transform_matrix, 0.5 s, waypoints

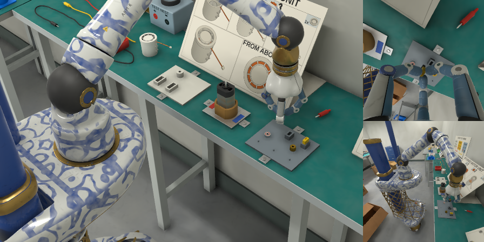R 478 -267 70, 1 0 -100, 0 -100 0, 10, tips 0 -12 131, 12 7 133, -12 7 133. Base. Camera -404 -877 1031, 49 55 -67, 71 -70 -7
matrix: 1.000 -0.001 0.011 0.478 -0.001 -1.000 -0.003 -0.267 0.011 0.003 -1.000 0.070; gripper: 0.010; thumb: 0.000 -0.012 0.131; index: 0.012 0.007 0.133; middle: -0.012 0.007 0.133
base: 0.000 0.000 0.000

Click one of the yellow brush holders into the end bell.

matrix: 1.000 -0.001 0.005 0.451 -0.001 -1.000 -0.001 -0.107 0.005 0.001 -1.000 0.147; gripper: 0.000; thumb: 0.000 -0.006 0.127; index: 0.001 0.001 0.126; middle: -0.001 0.001 0.125
